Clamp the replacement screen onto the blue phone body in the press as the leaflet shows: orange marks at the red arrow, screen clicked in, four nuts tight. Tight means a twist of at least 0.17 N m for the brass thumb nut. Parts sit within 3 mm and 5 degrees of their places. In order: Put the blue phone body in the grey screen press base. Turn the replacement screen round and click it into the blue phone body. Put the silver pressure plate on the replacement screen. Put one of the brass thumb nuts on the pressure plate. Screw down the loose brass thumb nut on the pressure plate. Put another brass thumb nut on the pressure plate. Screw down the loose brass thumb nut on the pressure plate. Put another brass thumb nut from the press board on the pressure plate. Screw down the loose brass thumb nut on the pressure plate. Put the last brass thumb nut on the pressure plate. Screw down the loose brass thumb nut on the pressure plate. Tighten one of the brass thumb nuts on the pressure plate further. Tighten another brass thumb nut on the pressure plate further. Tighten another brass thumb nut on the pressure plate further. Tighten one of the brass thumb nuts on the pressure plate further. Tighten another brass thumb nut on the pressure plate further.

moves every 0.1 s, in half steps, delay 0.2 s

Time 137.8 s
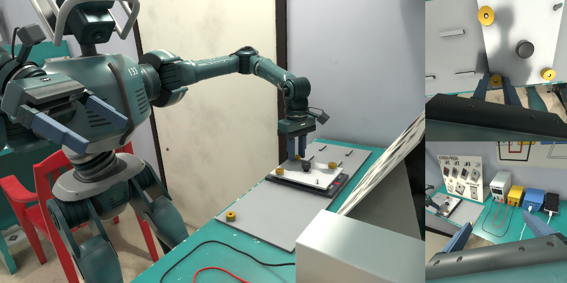C521 R455533354579559484483497402110e364549332 L555599457500600500418500442030e527528525

L500500500500412500500e500496500
L500500500500446500479
L500500500500476500500
hold
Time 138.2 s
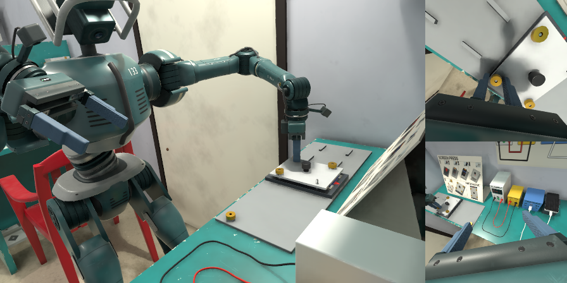C521 R455533354579559484483497401110e364549332 L555599457500600500482500402030e527529525

L500500500500498500500
L500500500500502500500
L500500500500538500500
L500500500500584500500
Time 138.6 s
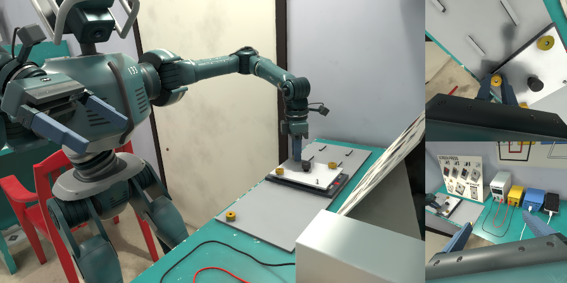C521 R455533354579559484483497402110e363549332 L555599457500600500493500400021e527528525

L500500500500610500500
L500500500500616500500e500496497
L500500500500616500500
L500500500500616500500
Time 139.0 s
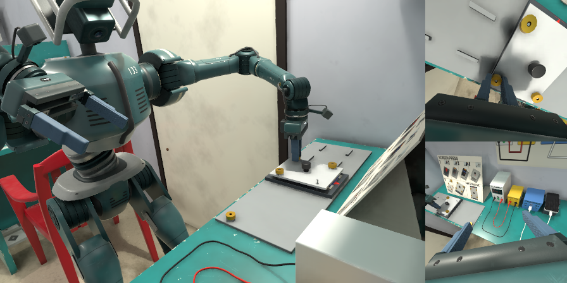C521 R455533354579559484483497402110e363549332 L555599457500600500445500416021e527529525

L500500500500616500500
L500500500500616500500
L500500500500616500500e499492501
L500500500500616500500
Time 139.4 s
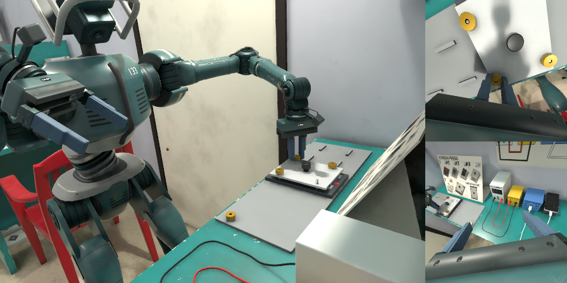C521 R455533354579559484483497402110e364549332 L555599457500600500401500487021e527529525

L500500500500616500500
L500500500500616500500
L500500500500616500500
L500500500500616500500
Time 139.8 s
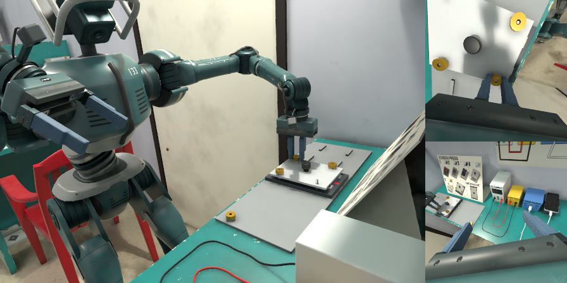C521 R455533354579559484483497402110e364549332 L555599457500600500425500567021e527528525

L500500500500616500500e500498500
L500500500500612500500
L500500500500576500500
L500500500500532500500
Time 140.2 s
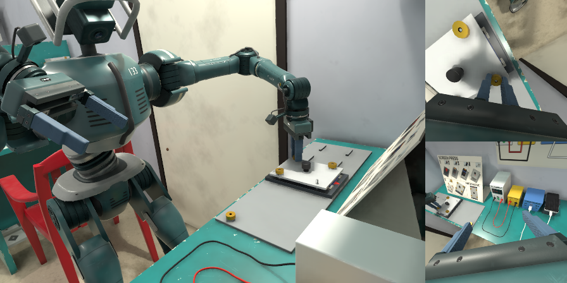C521 R455533354579559484483497401110e364549332 L555599457500600501502499600021e527529525

hold
hold
L500500500500500500515
L500500500500500500512
